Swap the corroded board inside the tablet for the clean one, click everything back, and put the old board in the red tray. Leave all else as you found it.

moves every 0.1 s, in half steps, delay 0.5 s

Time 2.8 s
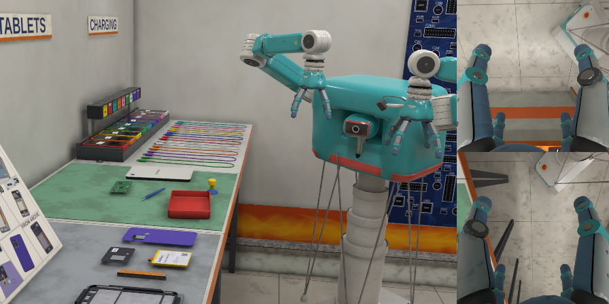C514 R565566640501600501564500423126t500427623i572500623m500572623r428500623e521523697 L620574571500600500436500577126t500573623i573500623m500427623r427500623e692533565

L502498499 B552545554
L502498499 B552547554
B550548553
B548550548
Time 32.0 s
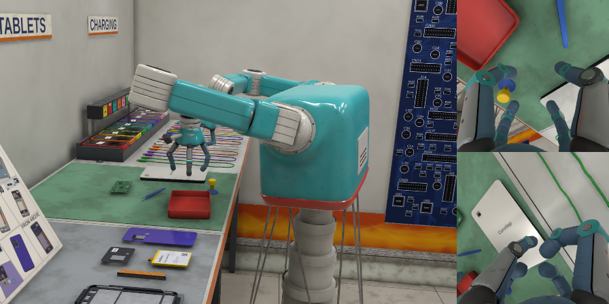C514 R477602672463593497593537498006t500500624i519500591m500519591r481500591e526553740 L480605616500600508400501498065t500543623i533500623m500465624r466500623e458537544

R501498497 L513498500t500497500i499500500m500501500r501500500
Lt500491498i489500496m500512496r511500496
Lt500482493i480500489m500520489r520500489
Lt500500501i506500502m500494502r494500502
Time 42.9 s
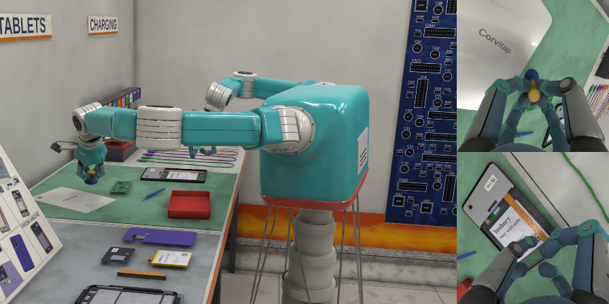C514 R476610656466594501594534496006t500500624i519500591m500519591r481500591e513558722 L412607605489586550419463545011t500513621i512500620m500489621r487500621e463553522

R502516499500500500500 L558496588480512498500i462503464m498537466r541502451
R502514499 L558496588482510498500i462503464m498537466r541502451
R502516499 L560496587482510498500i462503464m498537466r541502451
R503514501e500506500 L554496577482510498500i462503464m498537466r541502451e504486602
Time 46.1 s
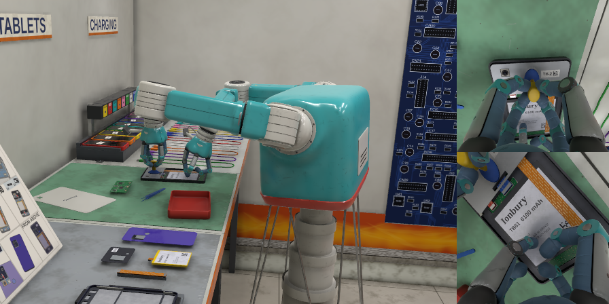C514 R473620645464593501593536496005t500501622i519500591m500519591r481500591e510563715 L446613652500599512433491574011t500513621i512500621m500489621r487500621e455550574

Rt500496503 Li462503464m498537467r540502453
Li462503464m498536467r540502453
L500498500t499469473i462503464m498537467r540502452
Rt500495503 L500486500i462503464m498537467r540502452
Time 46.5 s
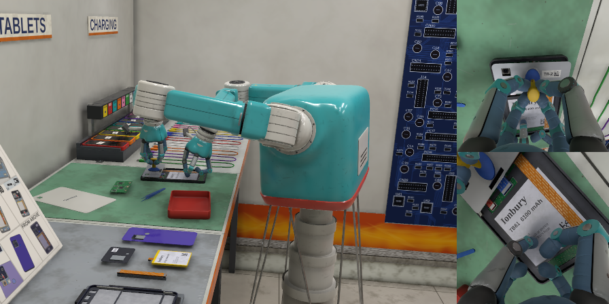C514 R473620645464593501593536496005t500501622i519500591m500519591r481500591e510563715 L446610652501599514433490574011t500513621i512500621m500489621r488500621e455549573

L499476498500496500500i462503464m498537467r540502452
L504482488500484500500i462503463m498537466r540502452
Rt500495503 L510494475497470499500i462503463m498537466r540502452
L515500463497464499500i462503463m498537466r540502452
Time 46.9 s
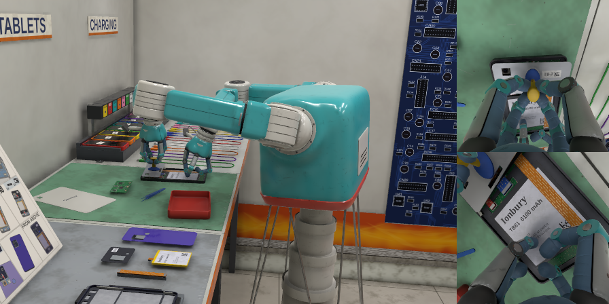C514 R473619645464593501593536496005t500501623i519500591m500519591r481500591e510563715 L446610652501599514433490574011t500513621i512500621m500489621r488500621e455549572

L517502456497464499500i462503463m498537466r540502452
L518502456497464499500i462503463m498537466r540502452
Rt500494503 L521502457497464497500i462503463m498537466r540502452
L521502457497464497500i462503463m498537466r540502452
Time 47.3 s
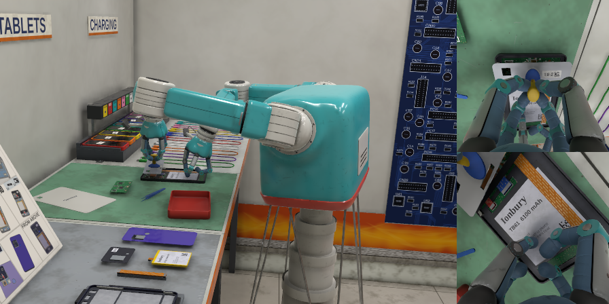C514 R473619645464593501593536496005t500501623i519500591m500519591r481500591e510563715 L447607649500599514425491565011t500513621i512500621m500489621r488500621e455547570

L523500456497464499500i462503464m498537467r540502453
L526498459497464499500i462503464m498537467r540502453
Rt500495504 L529498462499464498500i462503463m498537466r540502452
L533500465499462498500i462503464m498537467r540502452
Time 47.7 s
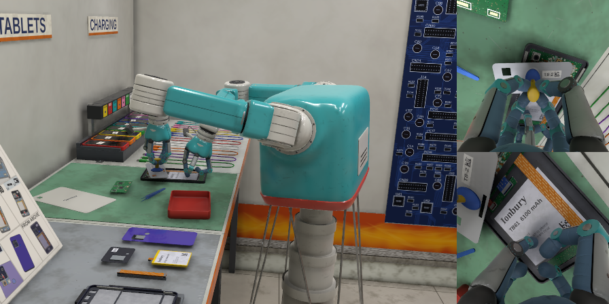C514 R474619645464593501593536496005t500501623i519500591m500519591r481500591e510563715 L451608640497599512410492542011t500513621i512500621m500489621r488500621e455544561

L536500469497462497500i462503464m498537467r540502452e506480481
Rt500494503 L539498472497464497500i462504463m498537466r540503452e506482487
L540498476497464499500i462504463m498537466r540503452
Rt500493503 L541500477497464499500i462504463m498537466r540503452
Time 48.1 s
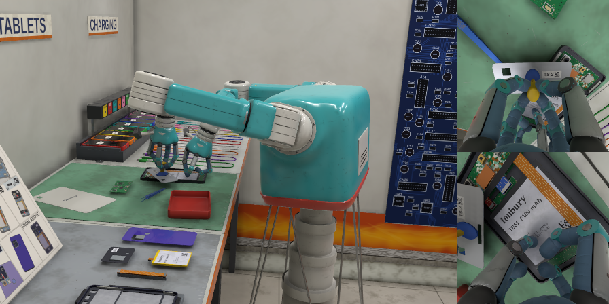C514 R474619645464593501593536496006t500500623i519500591m500519591r481500591e510563715 L457608630495599509402494516011t500513621i512500621m500489621r488500621e456542553

Rt500494503 L541500477497464499500i462504464m498537467r540503453
L543504477497462497500i462504464m498537467r540503453
L542506479497462497500i462504463m498537466r540503452
Rt500495502 L531510485497464499500i462504464m498537467r540503452
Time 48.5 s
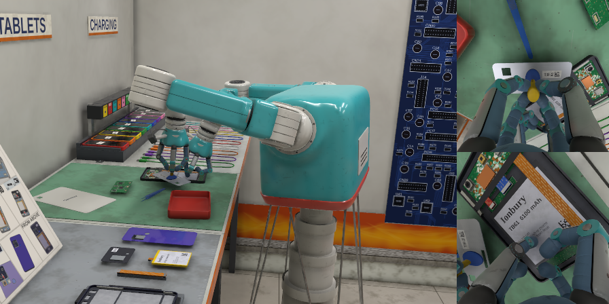C514 R474619645464593501593536496006t500500624i519500591m500519591r481500591e510563715 L466608624494600506401495488011t500513621i512500621m500489621r488500621e457538550

L518514492499466498500i462504464m498537467r540503452
L508516497499478498500i462504463m498537466r540503452
L502518499i462504463m498537466r540503452
Rt500496503 L500516500i462504463m498536466r540503452
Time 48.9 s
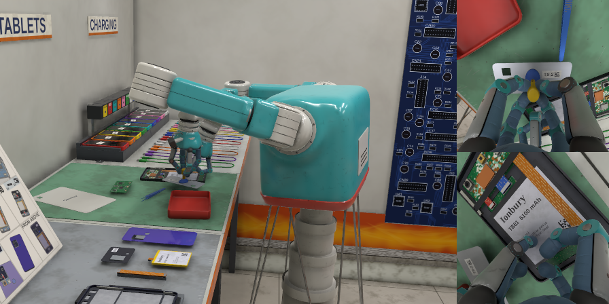C514 R474619645464593501593536496006t500500624i519500591m500519591r481500591e510563715 L475609618494600502408495461011t500513621i512500621m500489621r488500621e457537550

Rt500497503 L500512500t500475482i468503475m498530477r535502467
Lt500491495i487502493m499512494r515502491
L498498501t500501500i501500500m500499500r499500500
Lt500502500i502500500m500498500r499500500
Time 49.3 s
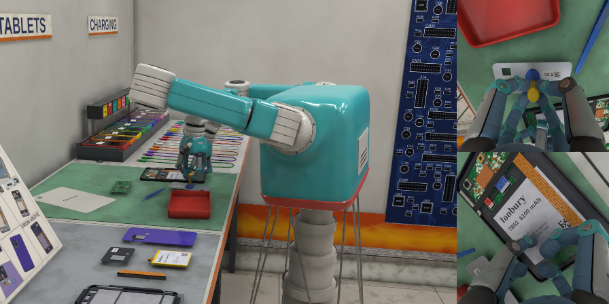C514 R474620645464593501593536496007t500499623i519500591m500519591r481500591e510563715 L478613617494600501416495446011t500513621i512500621m500489621r488500621e457538551

Lt500502500i502500500m500497500r498500500
Rt500496502 Lt500503499i503500499m500497499r498500499
Lt500508500i509500500m500489500r492500500
Lt500511501i511500501m500489501r490500501
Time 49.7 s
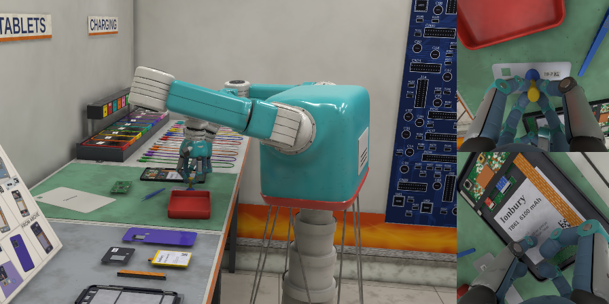C514 R474619645464593501593536496006t500500624i519500591m500519591r481500591e510563715 L478615617495600500416496447014t500515621i513500622m500487622r486500622e456540551

Lt500508502m500491502r492500502
Rt500497501 Lt500502501i505500501
Li501500501
L500494500t500499500
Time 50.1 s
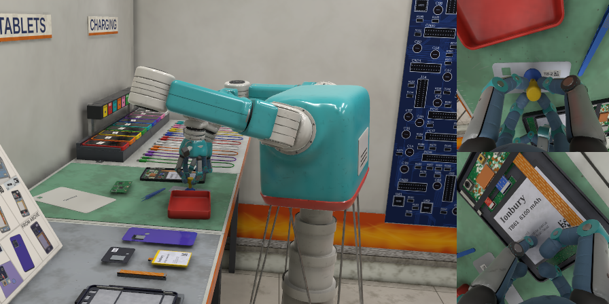C514 R474619645464593501593536496006t500499624i519500591m500519591r481500591e510563715 L478615617494600500416496447023t500519621i517500621m500483621r482500621e456539551

L500468500e507476495
R503522503 L496440501e512464492
Rt500498502 L487438513e509470497
L478452522e506478506
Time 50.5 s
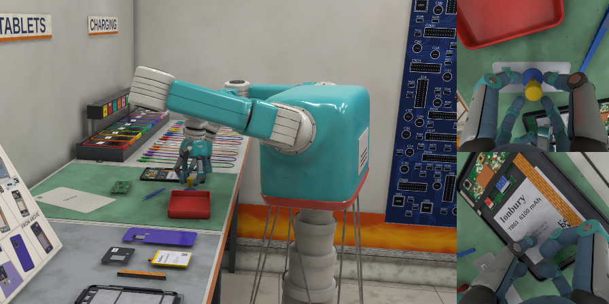C514 R473619645464593501593536496007t500499623i519500591m500519591r481500591e510563715 L478615617494600501416496447038t500526623i526500623m500475623r475500623e456539551

L482472517
hold
hold
Rt500498501
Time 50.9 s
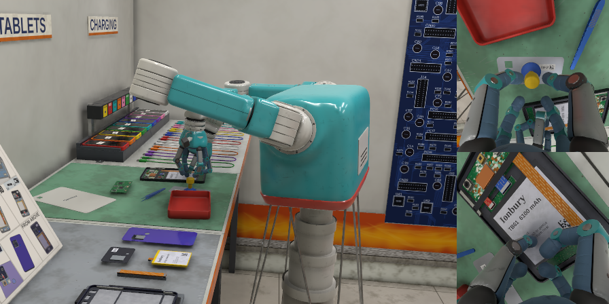C514 R473620645464593501593536496007t500499623i519500591m500519591r481500591e510563715 L476605618494600501416495446038t500526623i526500623m500474623r475500623e458534550

hold
Rt500499501
hold
L498500501
hold
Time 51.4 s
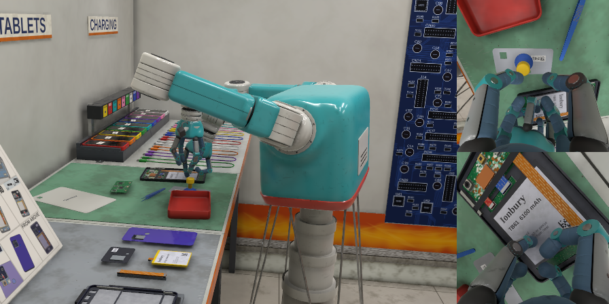C514 R473619645464593501593536496006t500500623i519500591m500519591r481500591e510563715 L474602620494600500416495447038t500526623i526500623m500474623r475500623e459532551

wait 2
Lt500502501i504500501m500498501r496500501
Lt500514504i515500503m500486504r485500503
Lt500528505i540500502m500470504r460500502
Lt500537501i557500492m500459500r443500492
Lt500533497i552500487m500464496r449500487
Lt500523495
Li515500491r485500491
Rt500499502 Li507500495r489500492
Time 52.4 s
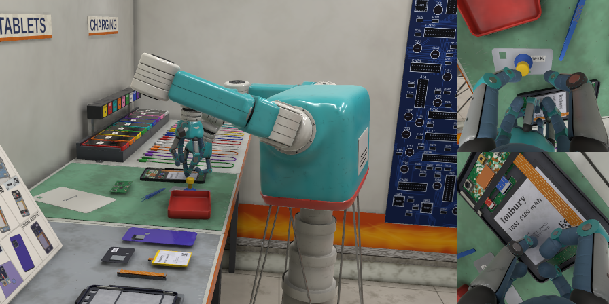C514 R473619645464593501593536496006t500500623i519500591m500519591r481500591e510563715 L474602620494600500416495447061t500538627i539500627m500463627r461500627e459532551

Li504500497r492500493
Li504500497m500499500r494500495
Rt500498502 L496500501500508500500t500490500i505500495m500509500
L489504504500522500500t500487500m500513500
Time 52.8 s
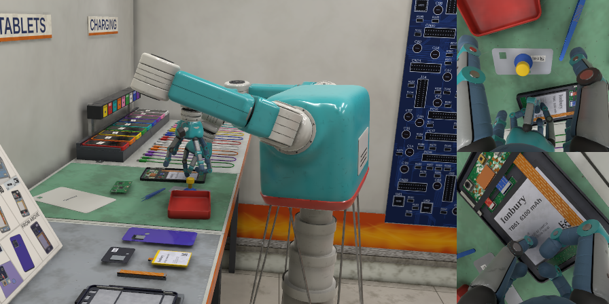C514 R473619645464593501593536496006t500500623i519500591m500519591r481500591e510563715 L474602620494600500416495447126t500571624i589500614m500429624r412500615e459532551

Rt500498501 L481506507499532498500t500488500
Rt500497501 L476508510497536499500t500491500m500511500
L472508512498536501500t500493500m500511500
Rt500496501 L472508512500536500500t500494500m500512500
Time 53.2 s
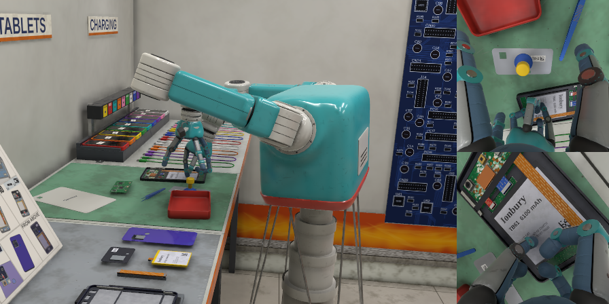C514 R473619645464593501593536496005t500501624i519500591m500519591r481500591e510563715 L474602621494600501414495449126t500571623i593500611m500429623r404500609e459532551

Rt500497501 L472508512499536498500t500495500m500511500
L472510512498536501500t500494500m500512498
Rt500498501 L472510512498536501500t500493500m500512494
Rt500498501 L472508512500534500500t500492500m500512491
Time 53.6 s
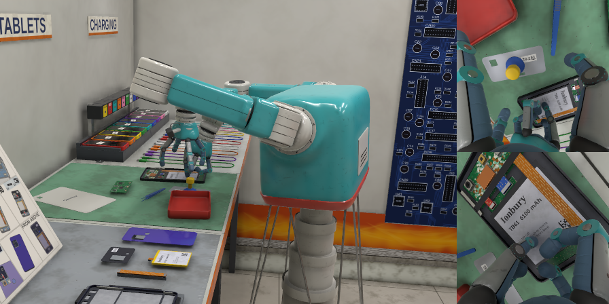C514 R473619645464593501593536496005t500500624i519500591m500519591r481500591e510563715 L469603623495600501404495472100t500557623i593500612m500444623r404500608e457535552

L475508513500534500500t500492499m500513490
L475508515500536500500t500492497m500511493
L474508515499536498500t500491494m500511496
L474508517497536499500t500490491m500510498
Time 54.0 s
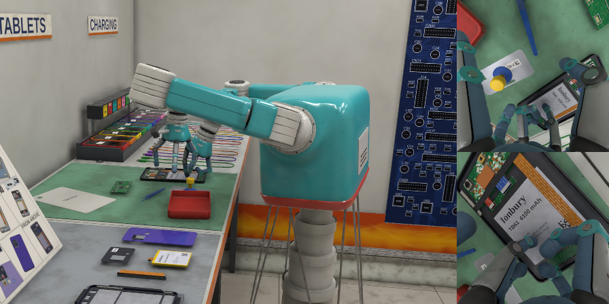C514 R473619645464593501593536496006t500500623i519500591m500519591r481500591e510563715 L463606625496600501400496500078t500550623i593500612m500458622r404500608e456539553

L477508519498536501500t500488490m500513499
L479508518500536500500t500490493m500512499
L479508518500536500500t500492497m500505500
L477508520500534500500t500494499m500505500
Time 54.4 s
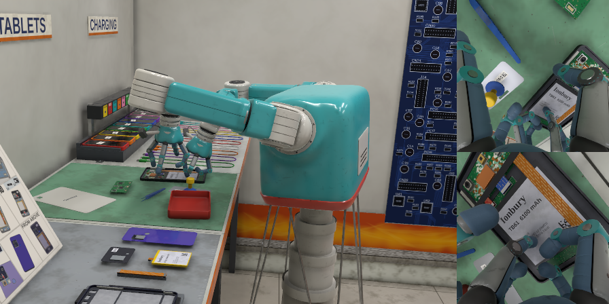C514 R473620645464593501593536496006t500500623i519500591m500519591r481500591e510563715 L458608629497600502404497526054t500540621i593500612m500472612r404500608e455542555

L480508522498534501500t500495500e500504523
L483510523498536501500t500495500
Rt500499502 L483508525500536500500t500494500
L483508525499536498500t500494500
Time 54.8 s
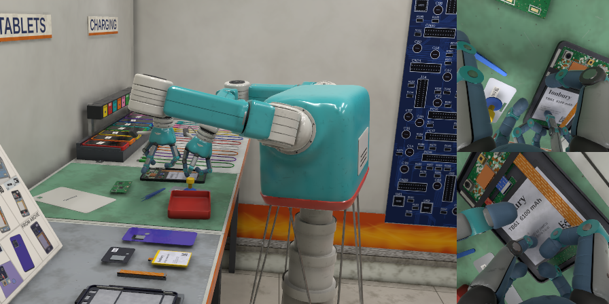C514 R473620645464593501593536496006t500500623i519500591m500519591r481500591e510563715 L453610633498600502415497552030t500527611i593500612m500484611r404500608e455545559

L485508524499536498500t500495500
L488508525500534500500t500495500
Rt500498501 L486508526500534500500t500500499m500501499
Rt500497501 L486510526498536501500t500498498i503500498m500505497r502500502
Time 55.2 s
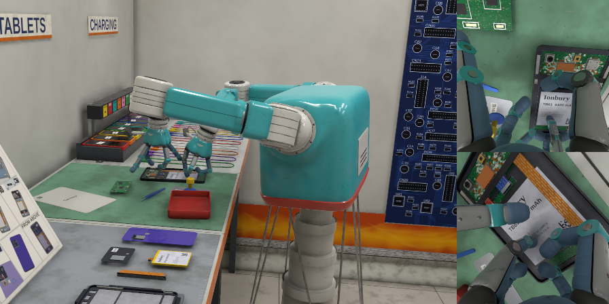C514 R473620645464593501593536496006t500500623i519500591m500519591r481500591e510563715 L449612638498600502431498573021t500521611i593500612m500487611r404500608e454547565

L488510525498536501500t500498500i504500497m500501500r500500501
L488508525500536500500t500498500i503500497m500503499r501500501
L488508525500536500500t500496499i499500500m500504498r502500502
L488508525500536500500t500499501i502500498m500498501r499500499
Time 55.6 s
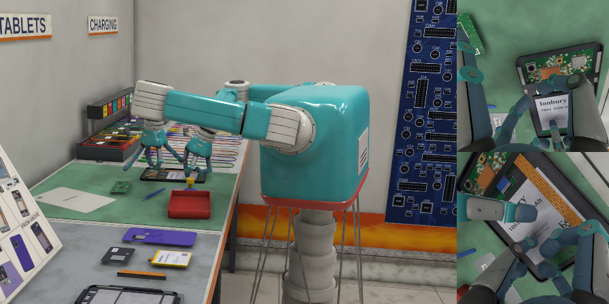C514 R473619645464593501593536496005t500501623i519500591m500519591r481500591e510563715 L446614644500600502453498588015t500515611i593500612m500487611r404500608e455550571

L489506523500534500500
L491506518498534501500r498500498
L494504513498528501500i503500497r498500498
Rt500498502 Li503500497
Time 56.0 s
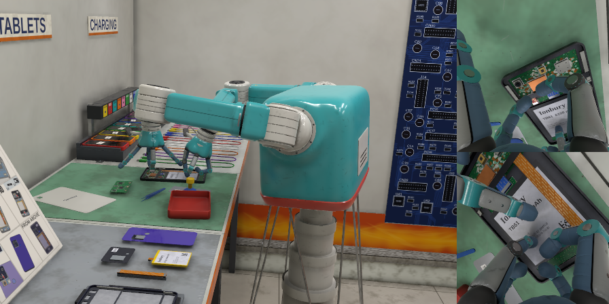C514 R473620645464593501593536496006t500500623i519500591m500519591r481500591e510563715 L443617649500600501480499598010t500514610i594500611m500490610r405500610e455553578

hold
Li502500498
hold
L497504499
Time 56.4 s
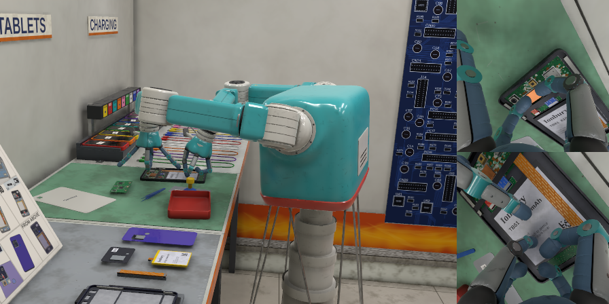C514 R473620645464593501593536496006t500500623i519500591m500519591r481500591e510563715 L442618654500600500504500600012t500513612i594500610m500488611r405500610e457555583

L497512497i502500498
L497518499
L498518501i502500498
L498512501
L499506498i502500498
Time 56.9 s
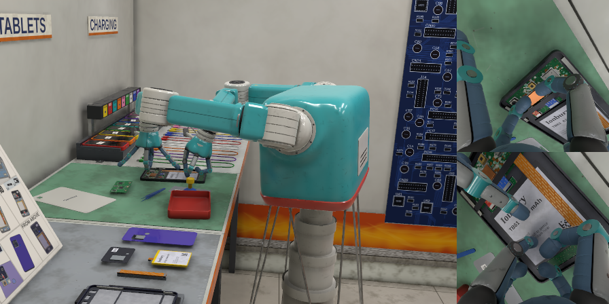C514 R473619645464593501593536496005t500500623i519500591m500519591r481500591e510563715 L441619654500600500505500600012t500513612i593500611m500487611r405500610e457555583

L500504500i502500498
Li504500496
hold
Lt500496500m500504500
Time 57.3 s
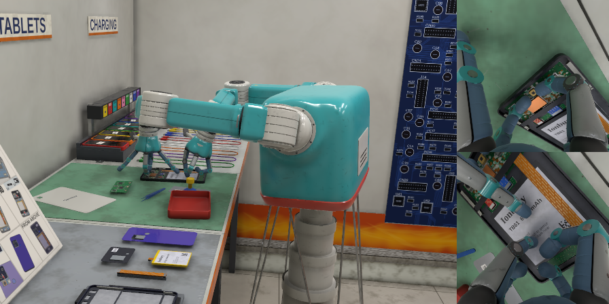C514 R473619645464593501593536496005t500500623i519500591m500519591r481500591e510563715 L441622654500600500505500600012t500513612i592500612m500487611r405500610e457557583

Lt500495500m500505500
Lm500505500
Lt500501500m500505500r499500499
Lt500498499m500503498
Rt500497502 Lt500496497i503500498m500506495r501500500
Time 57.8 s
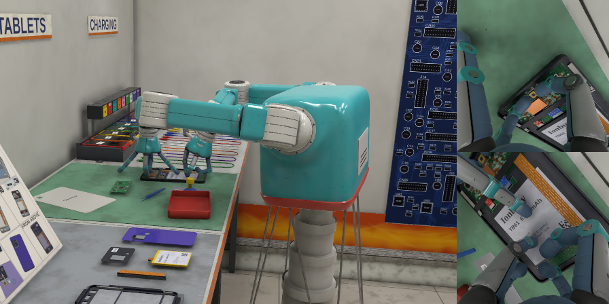C514 R473619645464593501593536496005t500500623i519500591m500519591r481500591e510563715 L441623654500600500505500600011t500512611i592500612m500488611r405500610e457557583

Lt500495497i502500499m500506495r501500501
Li501500499r502500502
Lt500496498i499500501
L499500498500500500500
hold
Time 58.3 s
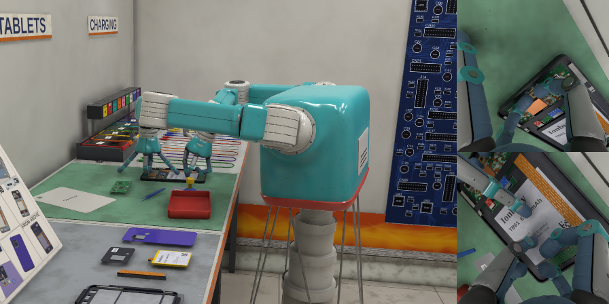C514 R473619645464593501593536496005t500500623i519500591m500519591r481500591e510563715 L441623653500600500505500600005t500509611i592500612m500491612r405500610e457557583

hold
Rt500496502 L500498500
hold
hold
hold
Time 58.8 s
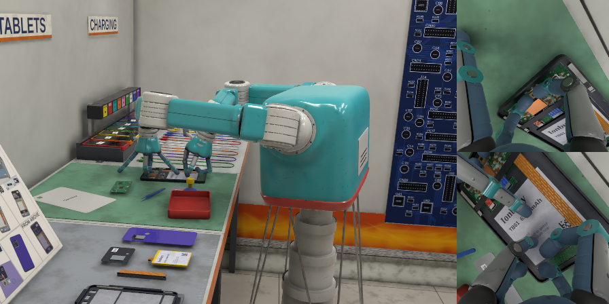C514 R473619645464593501593536496006t500500623i519500591m500519591r481500591e510563715 L441623653500600500505500600005t500509611i592500612m500491612r406500610e457557583

hold
hold
Rt500497502 L500498500
L500496500
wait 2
Lt500496497m500507495r502500502
Lt500495496i499500501m500508494
hold
Lt500494496i498500501m500510493r503500502
L498498501
Lt500493495i498500501m500511492r503500503
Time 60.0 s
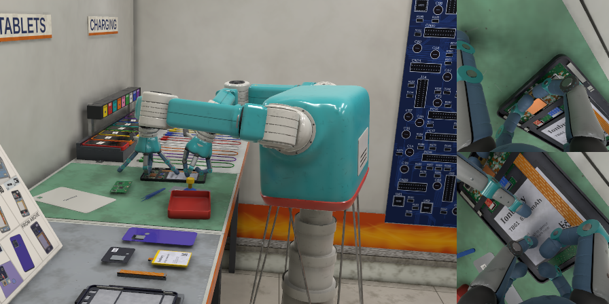C514 R473620645464593501593536496006t500500623i519500591m500519591r481500591e510563715 L441622653500600500505500600004t500509611i592500612m500491611r406500611e457557583

Lt500492494i495500503m500512491r505500504
hold
Rt500498502 Lt500491493i494500504m500514489r505500504
Li495500503r504500503
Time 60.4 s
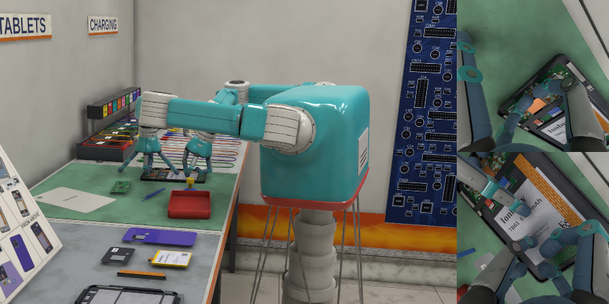C514 R473620645464593501593536496006t500500623i519500591m500519591r481500591e510563715 L441622653500600500505500600004t500509611i590500614m500491611r408500612e457557583

Lt500490492i495500503m500515488
Li494500503m500516487
Lt500489491i495500503r504500503
hold
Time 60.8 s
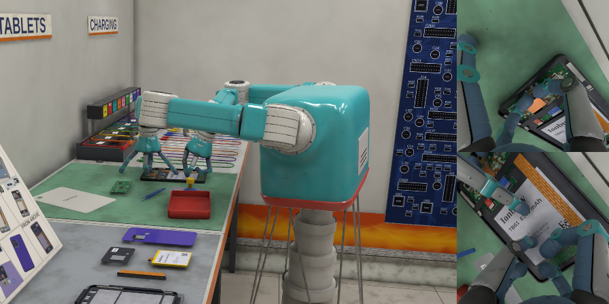C514 R473620645464593501593536496006t500500623i519500591m500519591r481500591e510563715 L441622653500600500505500600004t500509611i586500616m500491611r410500614e457557583

Li495500502m500517486r505500503
L500498500
Rt500497502 L500492500
L497486499i497500502r506500504
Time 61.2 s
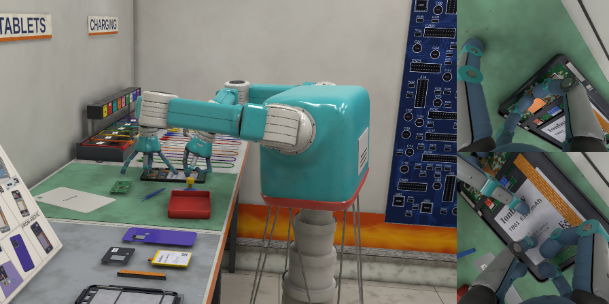C514 R473619645464593501593536496005t500500623i519500591m500519591r481500591e510563715 L441622653501600500505500600004t500509611i581500619m500491611r410500614e457557583

L497480499r506500504
L500482500r506500503
hold
hold
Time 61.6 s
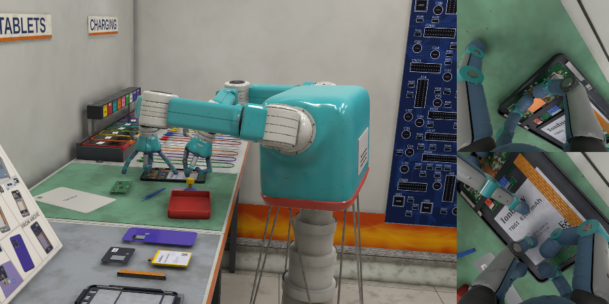C514 R473619645464593501593536496005t500500623i519500591m500519591r481500591e510563715 L441621653500600500505500600004t500509612i577500621m500491611r413500616e457557583

Lr504500502
hold
L497494486t500491493m500513490r504500502
L495490461t500493494m500510492
